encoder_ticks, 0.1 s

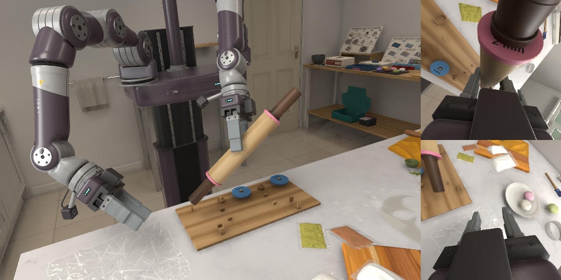R joints 39 66 10 83 -100 -54 -3, 523 -339 1033, 56 57 -60, 83 -41 38, 50. L joints -32 16 60 72 72 -3 0, 496 -71 1108, 49 -25 -83, 51 -69 51, 44. Torso joints 919. Base. Camera 1032 -400 1387, -84 39 -37, 45 89 -9
2497,2802,2163,2996,910,1432,2013,50,1684,2225,2726,2867,2862,2015,2052,44,919,0,0,2048

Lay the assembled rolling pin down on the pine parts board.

2497,2803,2162,2995,909,1432,2013,50,1739,2299,2649,2900,2898,2118,2099,35,919,0,0,2048
